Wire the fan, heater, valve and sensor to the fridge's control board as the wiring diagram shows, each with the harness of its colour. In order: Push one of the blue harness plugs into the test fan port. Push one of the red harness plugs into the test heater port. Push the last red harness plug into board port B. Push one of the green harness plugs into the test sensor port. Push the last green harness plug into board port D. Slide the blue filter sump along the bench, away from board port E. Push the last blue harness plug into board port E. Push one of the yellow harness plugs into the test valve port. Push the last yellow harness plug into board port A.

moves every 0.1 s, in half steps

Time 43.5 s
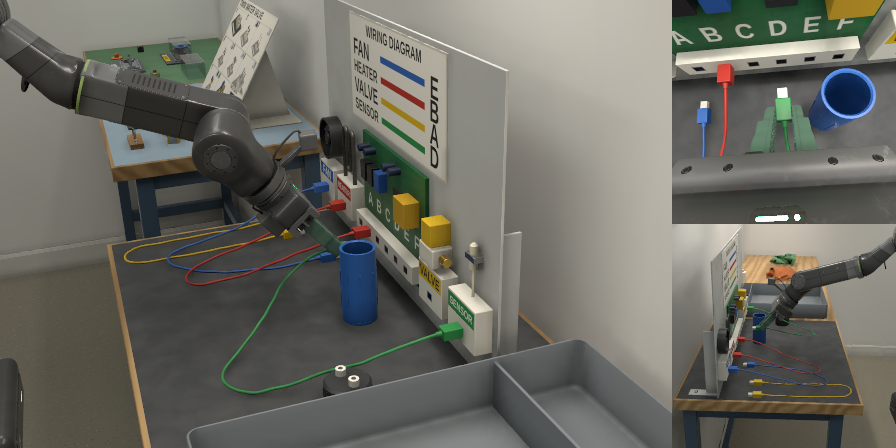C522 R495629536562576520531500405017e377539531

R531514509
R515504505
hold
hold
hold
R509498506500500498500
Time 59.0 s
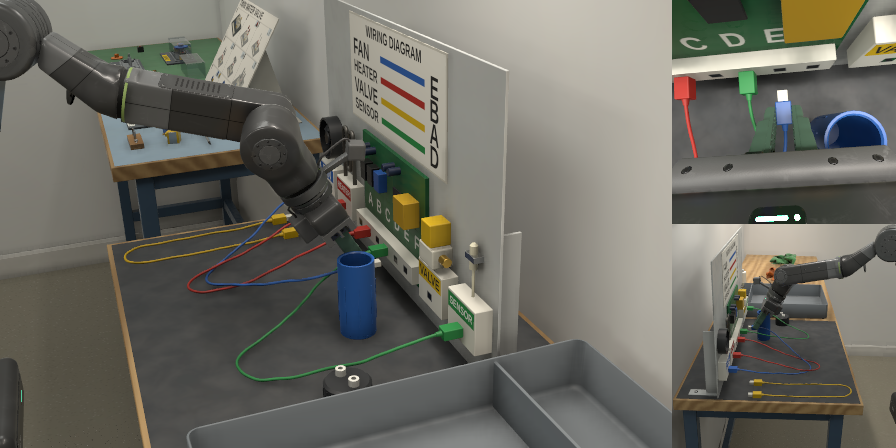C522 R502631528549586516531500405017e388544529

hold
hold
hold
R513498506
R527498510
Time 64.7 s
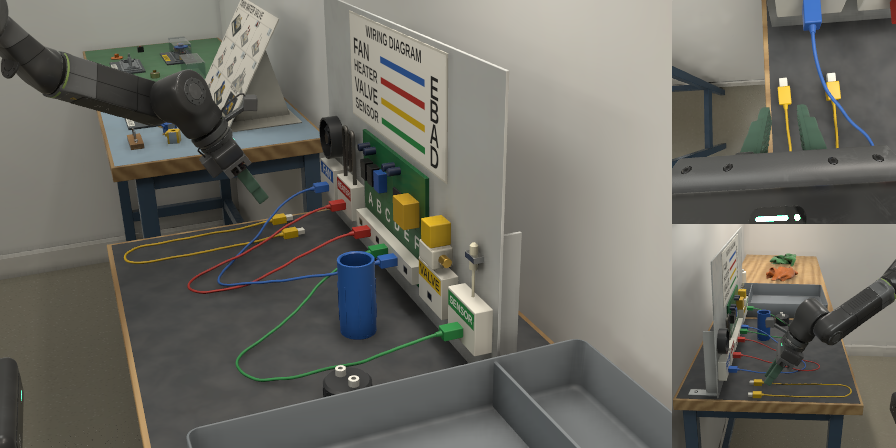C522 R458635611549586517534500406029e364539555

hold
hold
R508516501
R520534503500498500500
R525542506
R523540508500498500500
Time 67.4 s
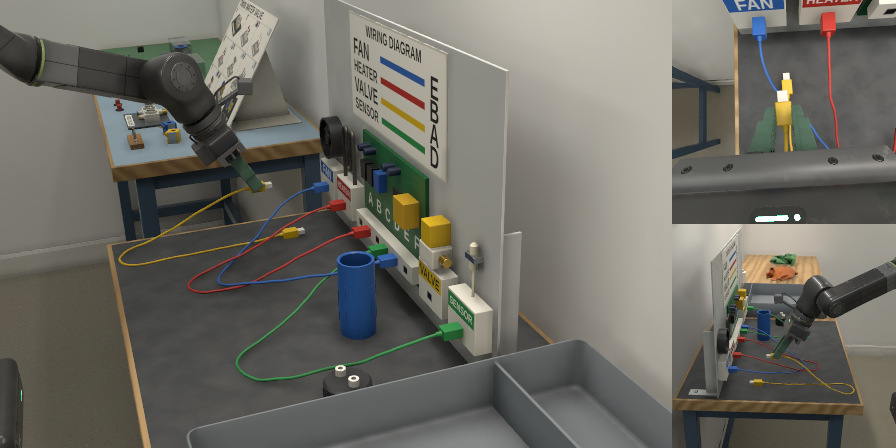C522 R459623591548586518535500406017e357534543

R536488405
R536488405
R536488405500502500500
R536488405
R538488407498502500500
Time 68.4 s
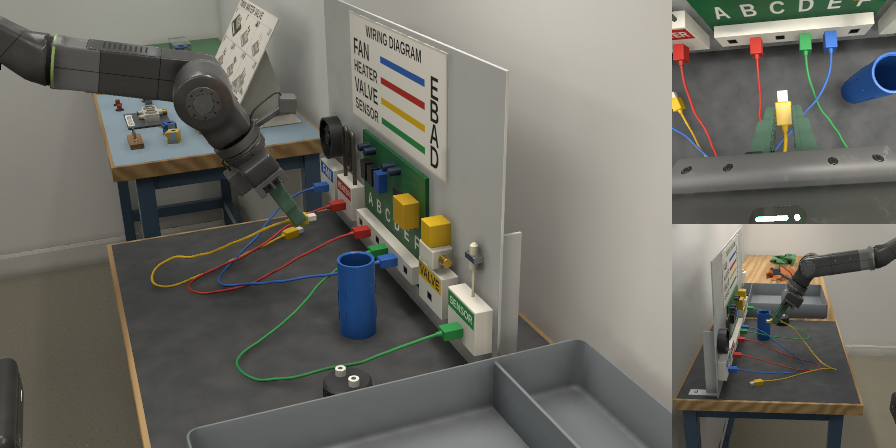C522 R480617538548586517533500405017e364535531

R534488406
R532490406498502500500
R530494404
R526494403
R526496403
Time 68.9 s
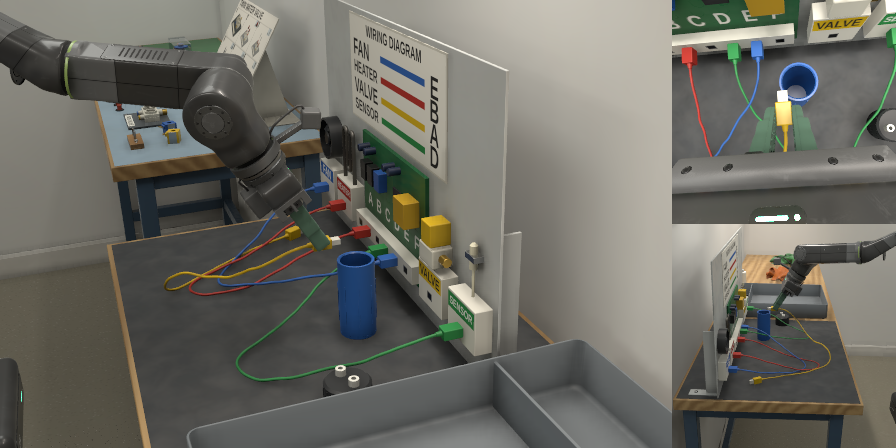C522 R489615511549586516532500405017e373537524

R526500405
R531508412
R548528445
R565548484
R567554509
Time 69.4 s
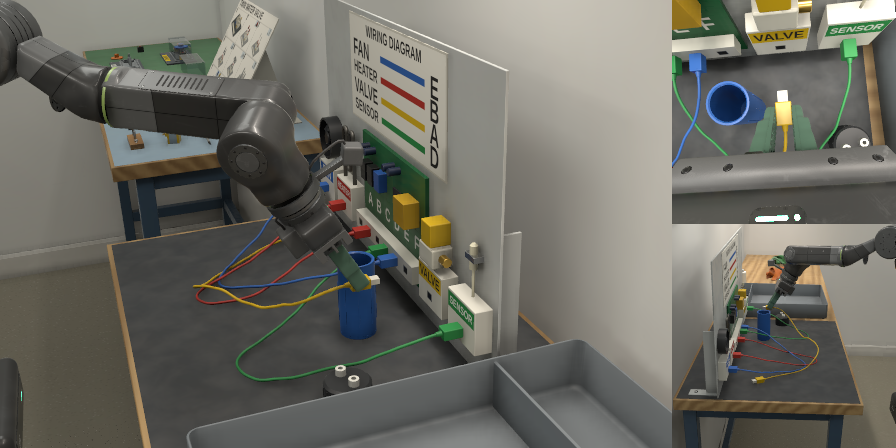C522 R503623496548586516532500405017e388545517

R560550518
R542538515
R526526512
R511510508
R502502502
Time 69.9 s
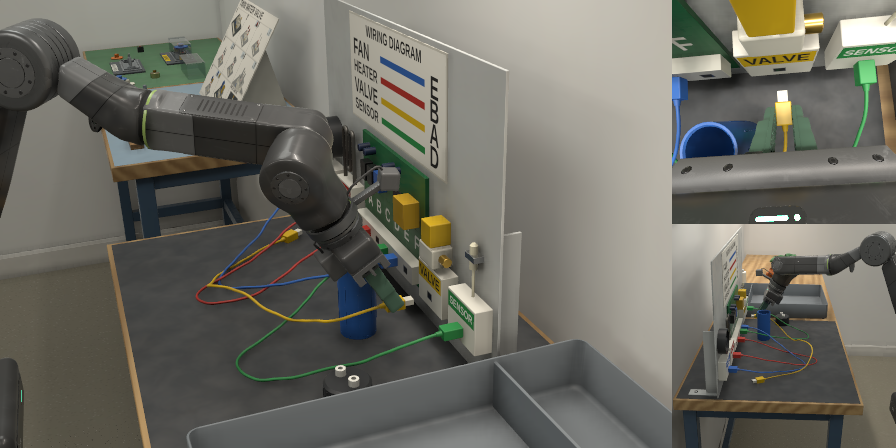C522 R512632499549586516532500405017e399551517

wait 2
R498498502
hold
R497498504
hold
R495496503
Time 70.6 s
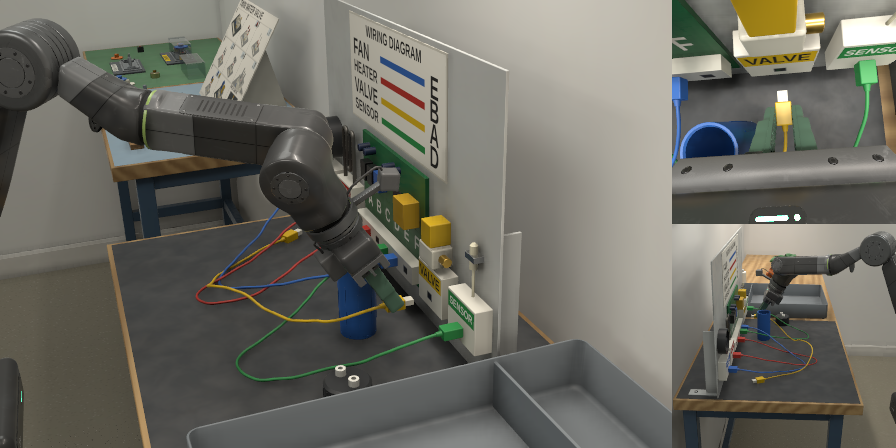C522 R512632499549586516531500405017e399551517

hold
R498498502
hold
R506498503
R517498509
R525498510500500498500
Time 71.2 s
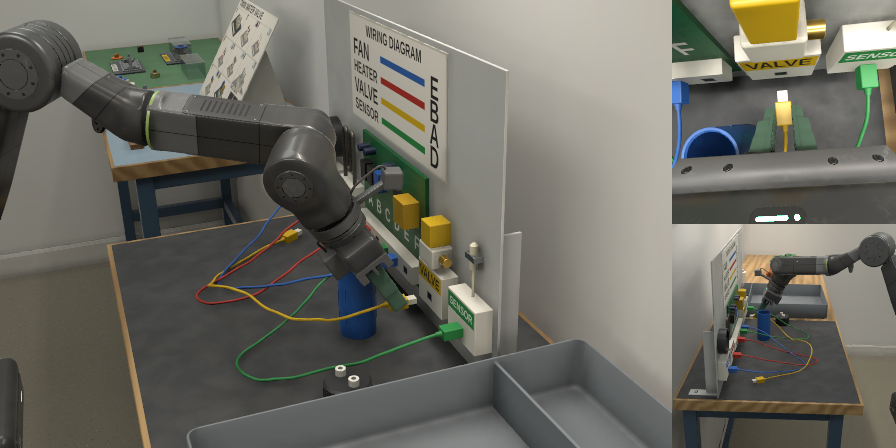C522 R514632500549586516531500405017e400552518

R523498510
R517498509
R515498509500500498500
R517496507
R519500507500500498500
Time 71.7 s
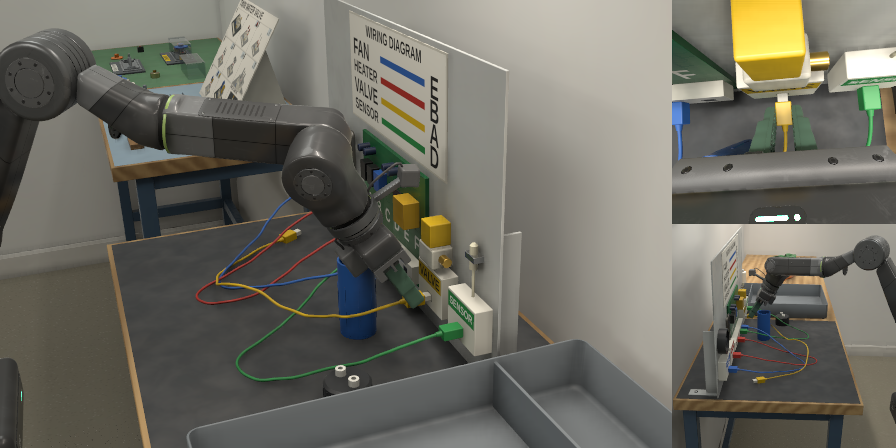C522 R519632502549586516531500405017e404555518

R521500509
R523500510
R525500510503500494500
hold
R511500506501502494500
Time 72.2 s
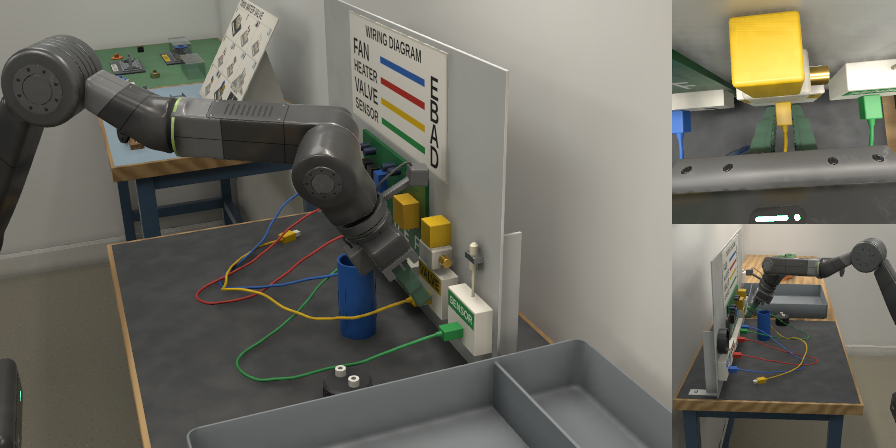C522 R521632502549586517531501405017e406557518

R504500503499502496500
R500498502500500498500
R496498501500500500500
R496498501
hold
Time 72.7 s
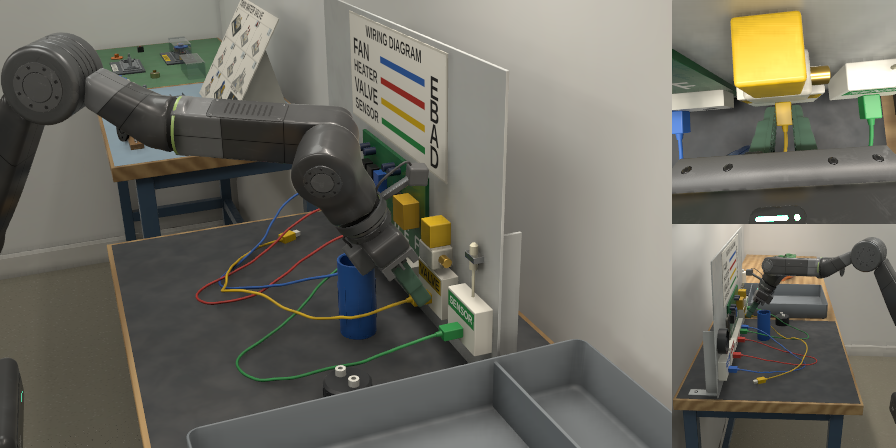C522 R521632502549586516531500405017e406556519

hold
R496498501500500500512
hold
hold
hold
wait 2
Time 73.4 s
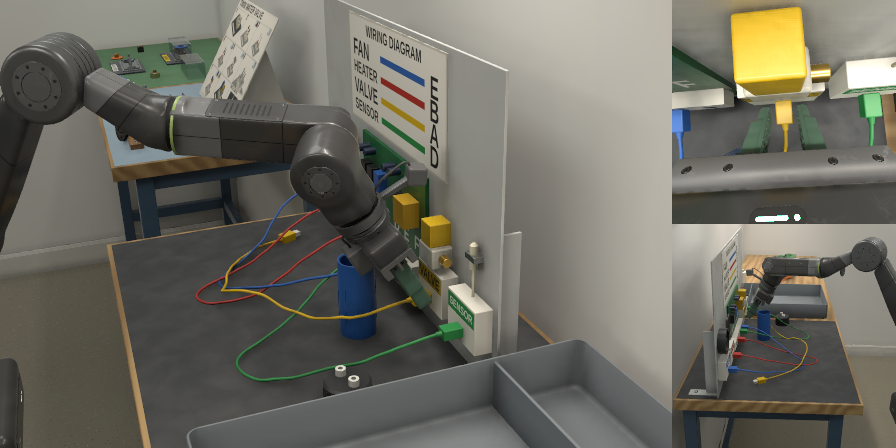C522 R520632502549586516531500405029e405556519

R490484498
R477458494
R468432497
R471414505500498500500
R467428529500494500500
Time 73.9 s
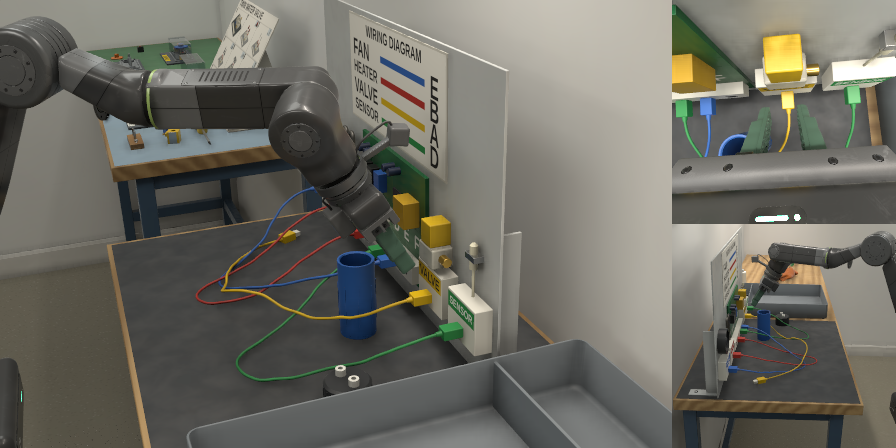C522 R514616503549586517532500405029e398551519

R452466561500488500500
R440496583500484500500
R435508591500484500500
R435510589500484500500
R435510589500484500500
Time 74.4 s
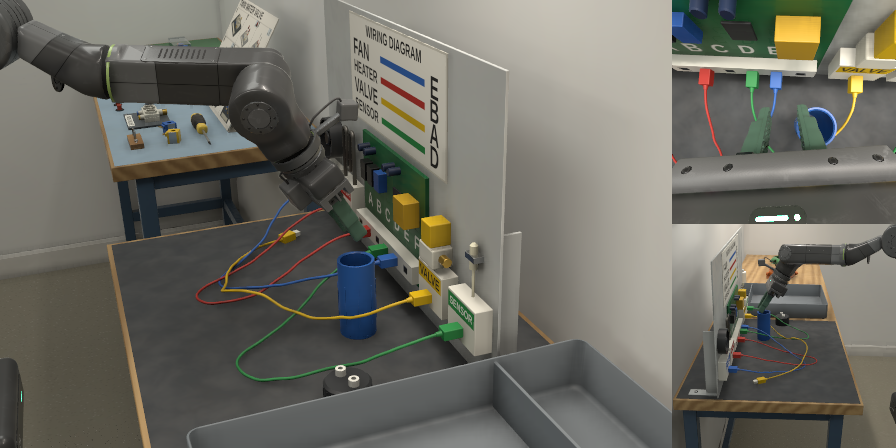C522 R500616523546586523544500410029e384542526

R435510589500484500500
R435508589500484500500
R435508587500484500500
R435510587500484500500
R435510587502484502500
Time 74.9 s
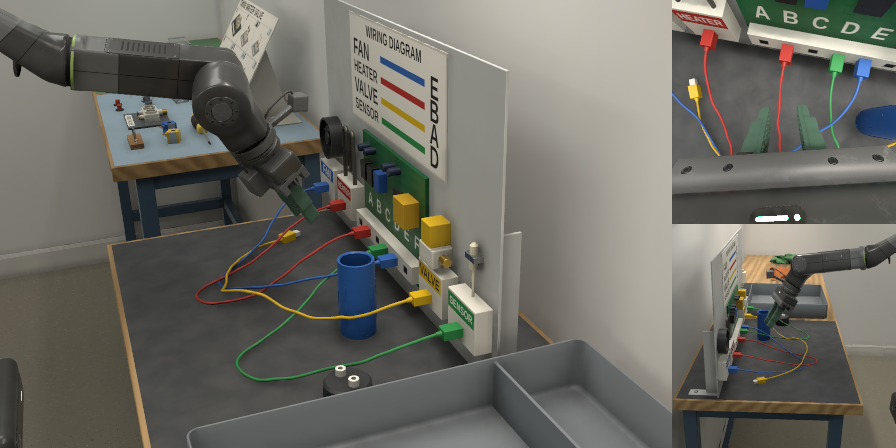C522 R482619547543586529557499418029e370536532

R435508587502482502500
R435510587500482500500
R435510589500484500500
R435510587502484500500
R437510587502484500500
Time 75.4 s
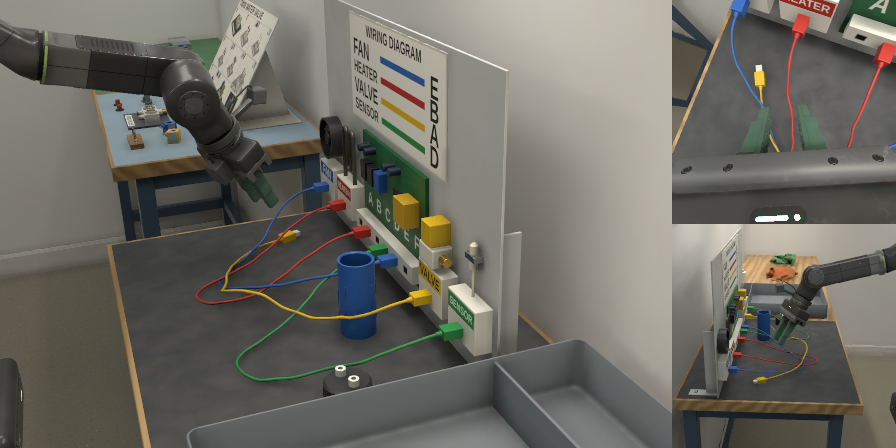C522 R463622574537586536570500429029e359534535

R440508583500484500500
R443508578500486500500
R455512564500488500500
R477518543500492500500
R492518523
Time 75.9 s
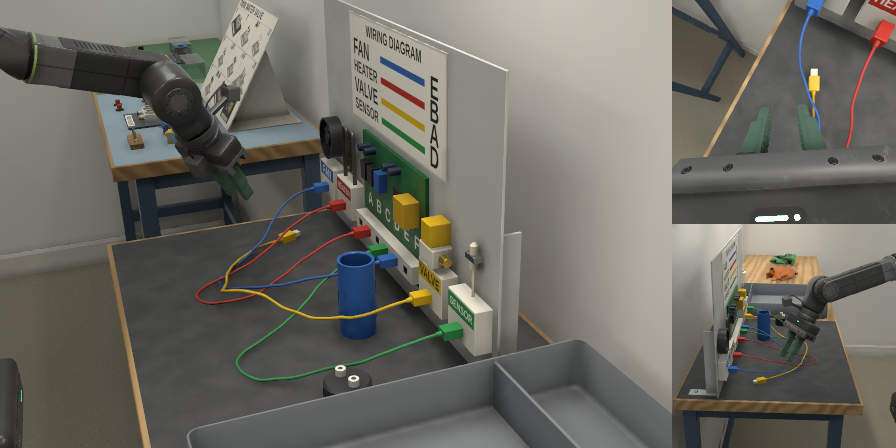C522 R452626591533586539577499437029e355533538

hold
R500500500
hold
hold
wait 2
R501500496
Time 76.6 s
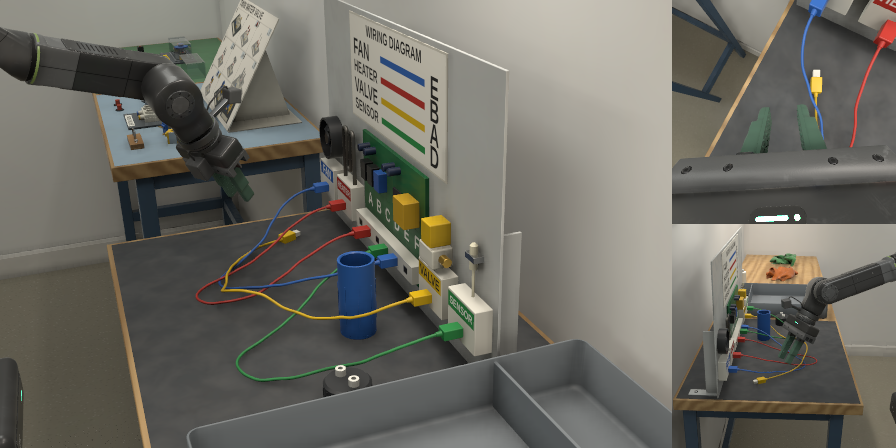C522 R452627592533586540577500437029e356533538

hold
hold
hold
R504512511502508500500
R511526522502514500500
R514536527500516500500
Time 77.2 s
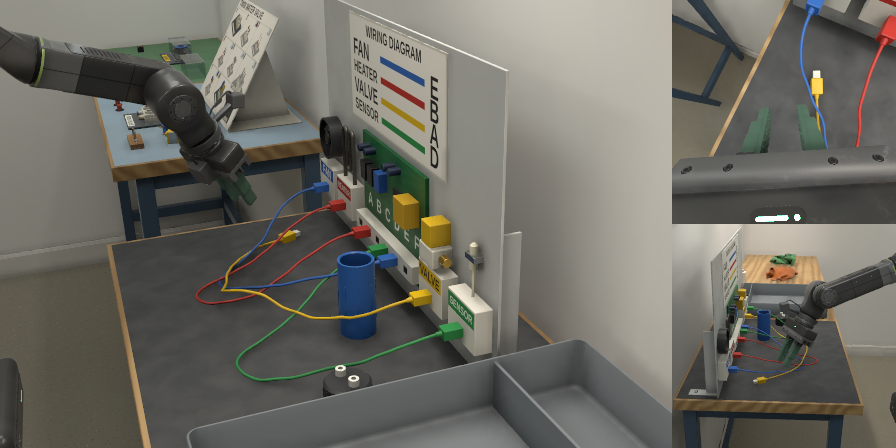C522 R453629593534586539575500434029e358534541

R516540525500514500500
R518544523
R519544517
R516536515
R513524508
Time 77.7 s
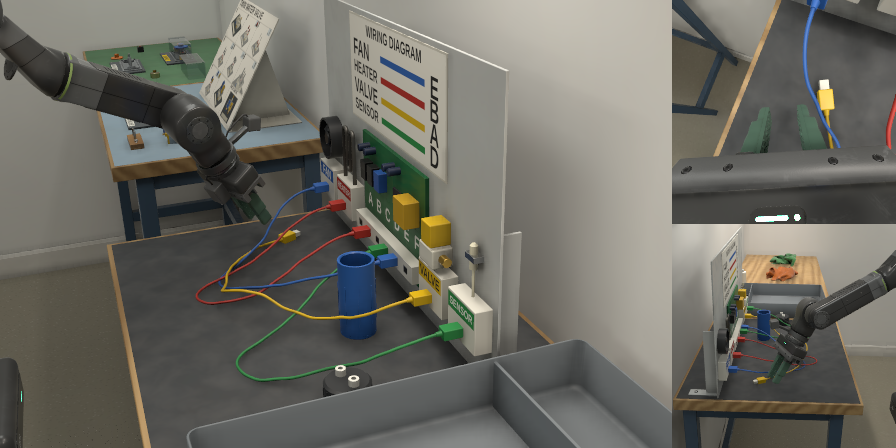C522 R458641600537586536569501428029e367538548

R518512491
R527504474
R532502465
R532500467
R527504472
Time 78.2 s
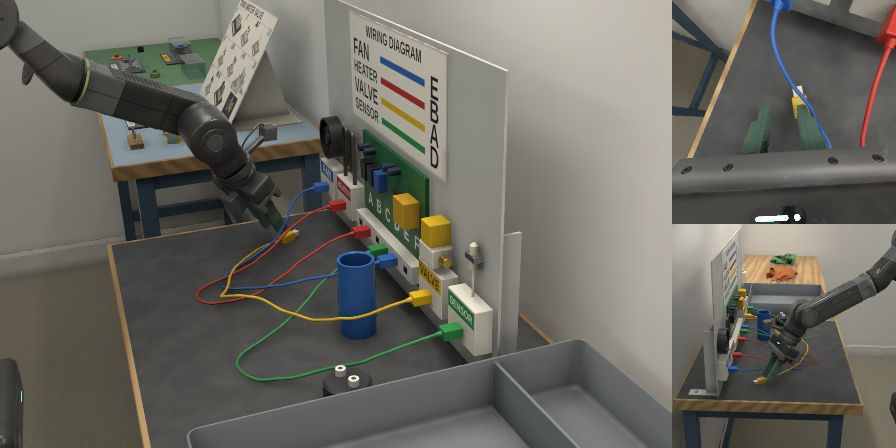C522 R465644595537586536570501428028e373540548

R521508481
R515512494
R510514502
R504510503
hold
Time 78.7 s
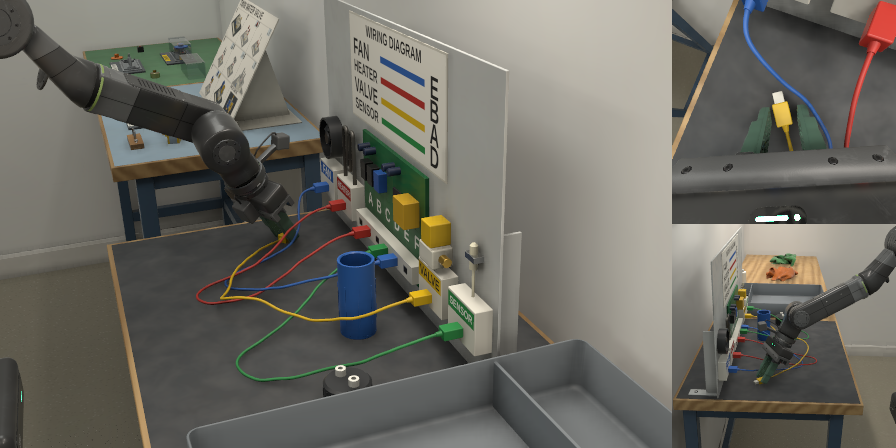C522 R470647593537586536570501428028e377542549

hold
R498498500500502500471
hold
hold
hold
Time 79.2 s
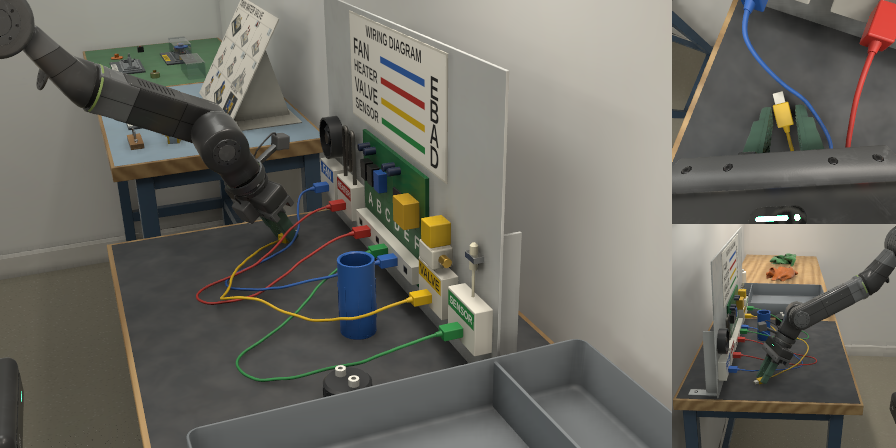C522 R470647593537586536569501428025e377542549

hold
hold
R494496501
R476488512
R453474525
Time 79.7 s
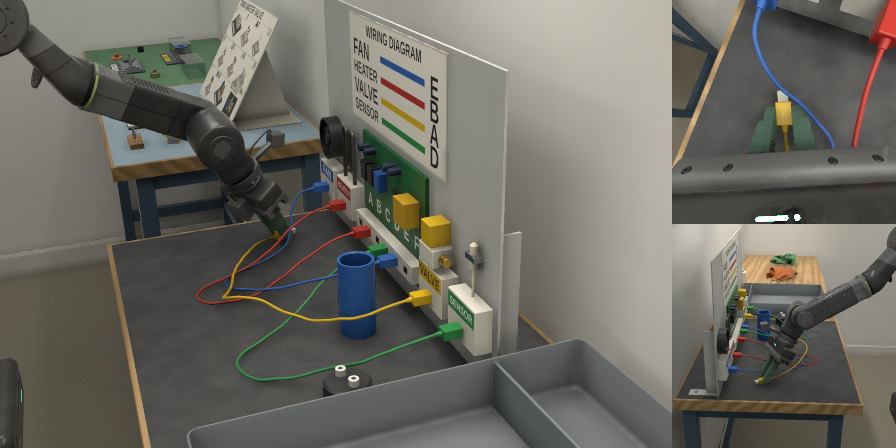C522 R467646595537586536569501428017e375541549

R439456526
R434442518
R446432495500498500500
R463430478
R476444476
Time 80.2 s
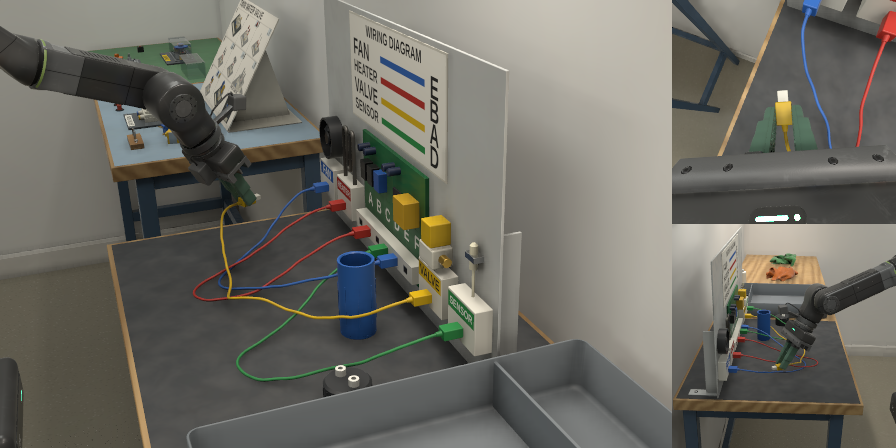C522 R453629595537586536570500428017e358534542

R483462483
R491482490
hold
R500500500
hold
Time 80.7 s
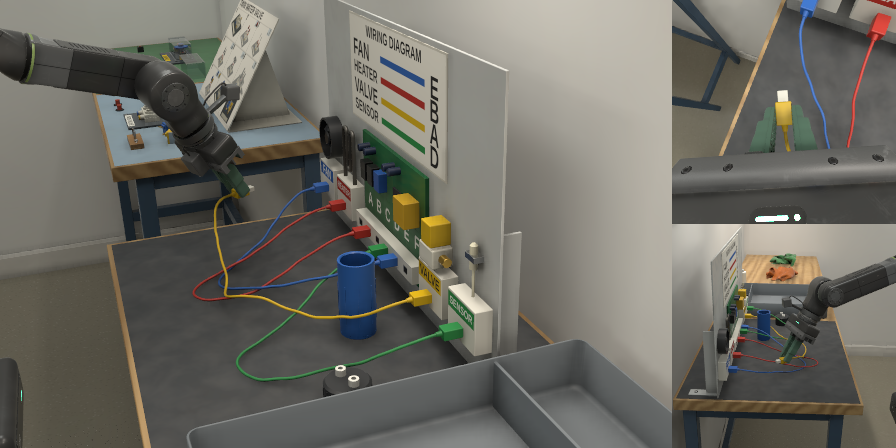C522 R451626593537586536570500428017e354533539

R503498496500502500500
R519498481500508500500
R539498462500516500500
R555498446500522500500
R565498438500526498500
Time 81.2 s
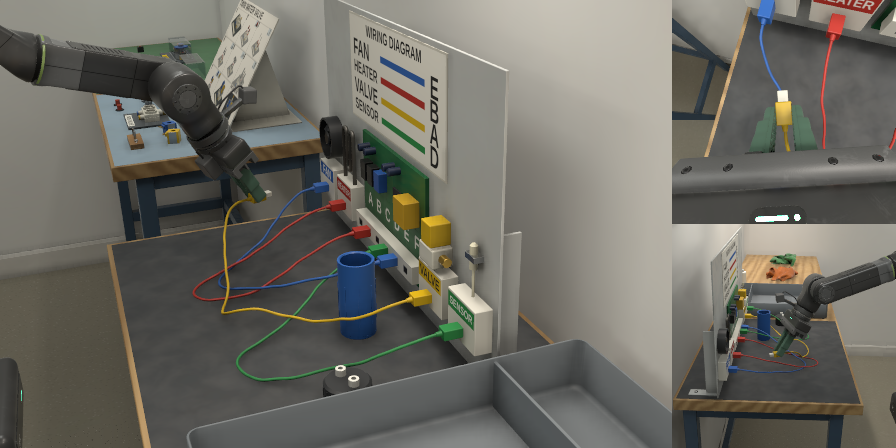C522 R461625584541586531559501419017e357534539

R570500432498528498500
R572500433498530500500
R572500433500530500500
R570502434500528498500
R567512452500522498500
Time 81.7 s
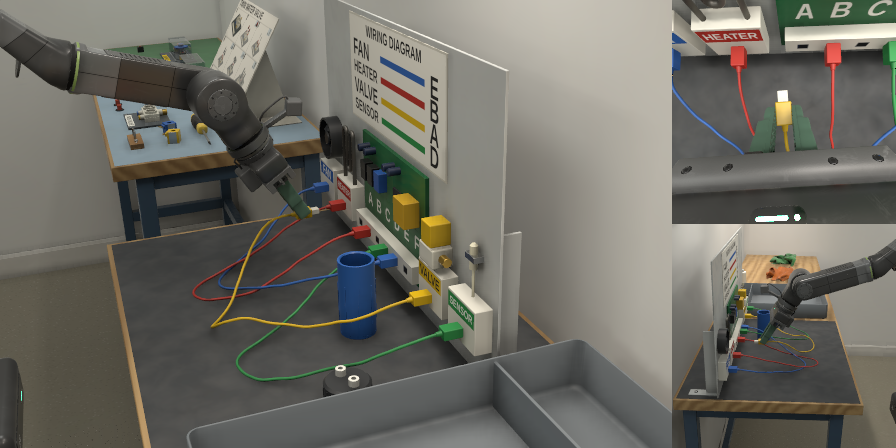C522 R481626566548586519536501407017e369537539

R561522474498514500500
R546524491498508500500
R528520503
R510510504
hold
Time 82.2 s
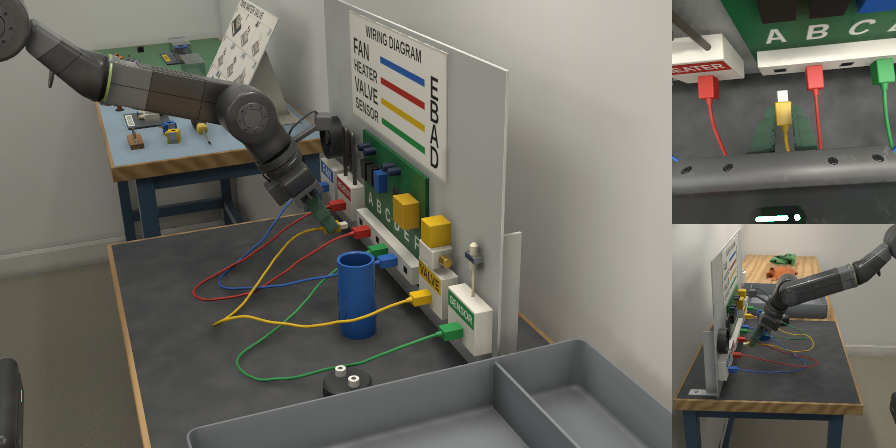C522 R490632565549586516531500405017e379541542

hold
hold
R512500504
R525500508
R525500508502500498500
R519498507
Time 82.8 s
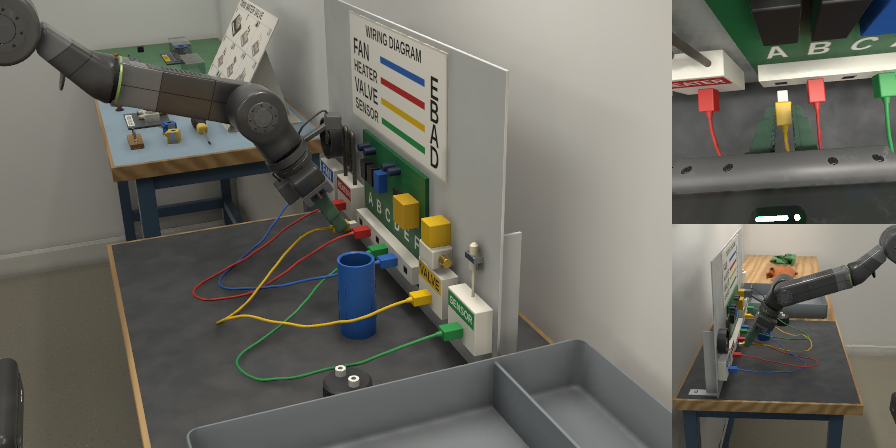C522 R494632566549586516531500405017e382543543

R517498507500500498500
R517498507
R515498507500500498500
R519498505
R521498508
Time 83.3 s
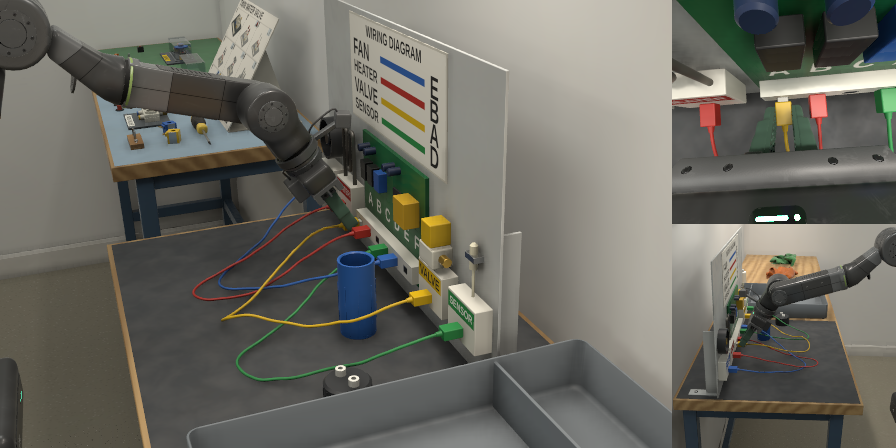C522 R498632567549586516531500405017e386545544

R525500508
R521500508503500494500
R515500505503500492500
R510498504501500494500
R504498501500500498500
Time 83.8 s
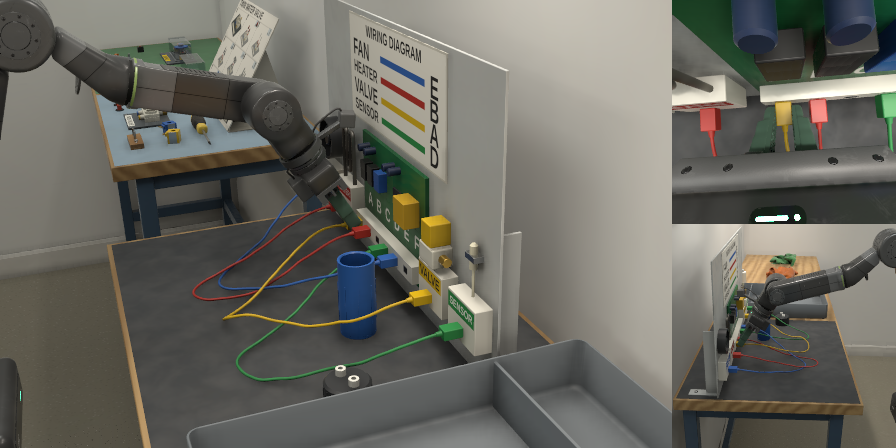C522 R499632568549586516531500405017e387545545

R500498500
R498498500500500498500
R496498499
hold
hold
R498498500500500500512
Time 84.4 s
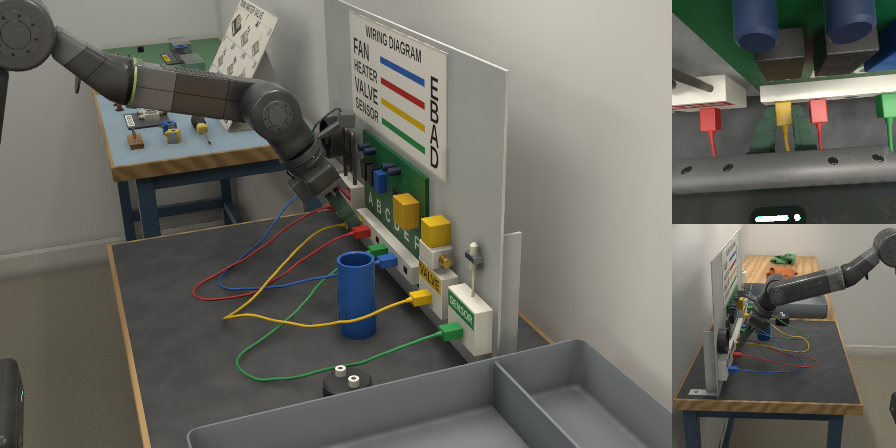C522 R499632568549586516531500405017e386545545

hold
hold
hold
hold
hold
R490486496
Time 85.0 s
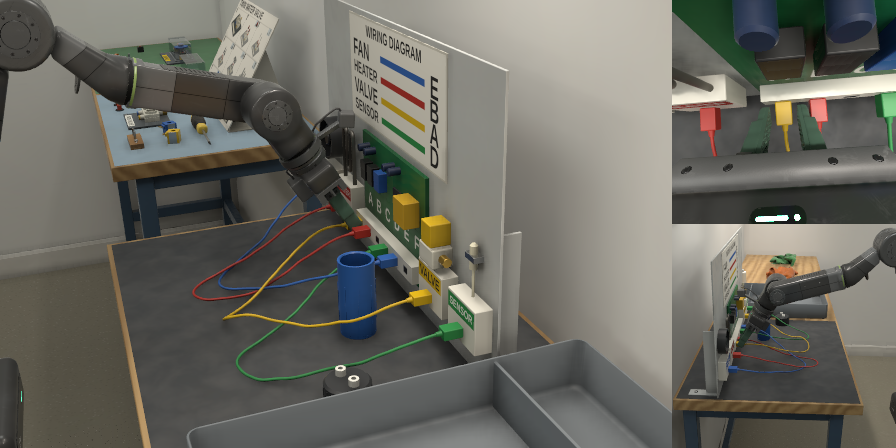C522 R499631568549586516531500405029e386545544

R479464492
R465444488500500500540
R452434484500500500540
R444430483500500500540
R438428480500500500540
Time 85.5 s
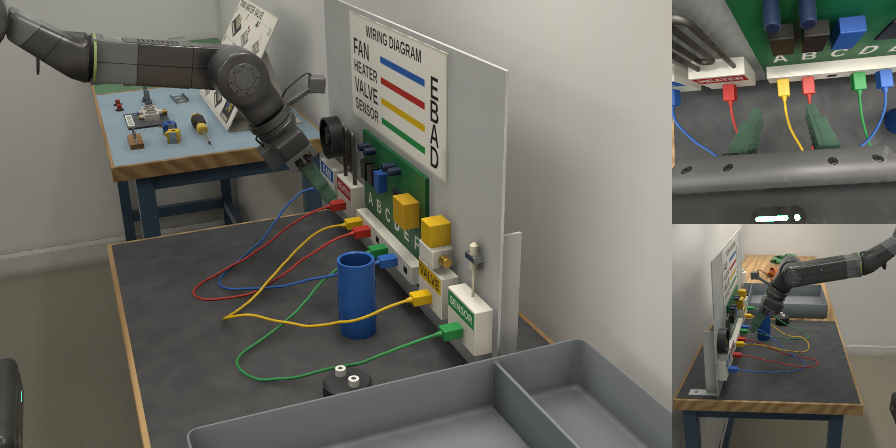C522 R487615564549586516531500405058e373538540

R438434480500500500532
R444442483
R456454487
R467464489
R481480493
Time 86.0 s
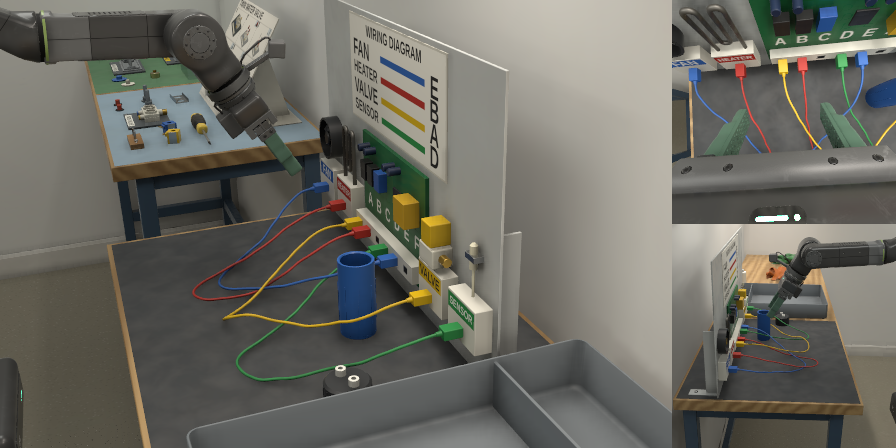C522 R475602560549585516531500405079e357533534

R492492497
hold
hold
hold
hold
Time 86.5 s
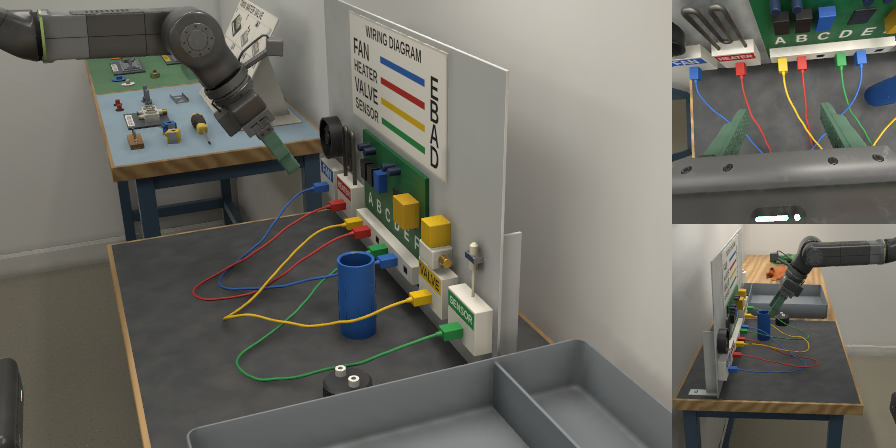C522 R475601560549586516531500405079e357533534

hold
hold
hold
hold
hold
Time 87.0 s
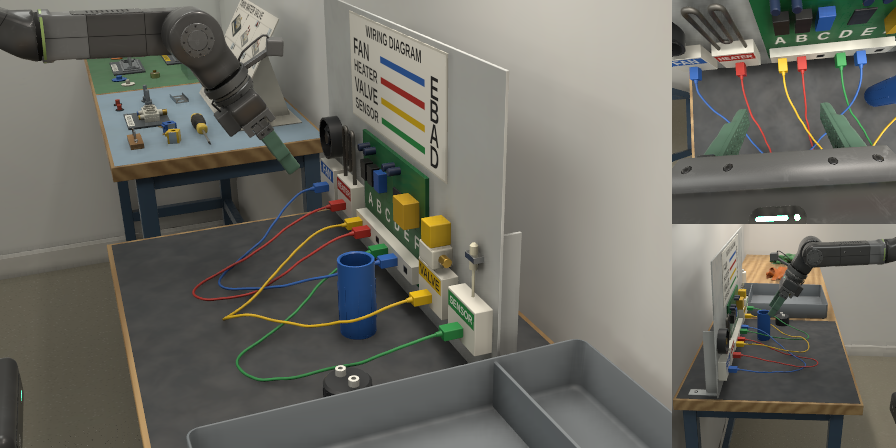C522 R475601560549586516531500405079e357533534

done
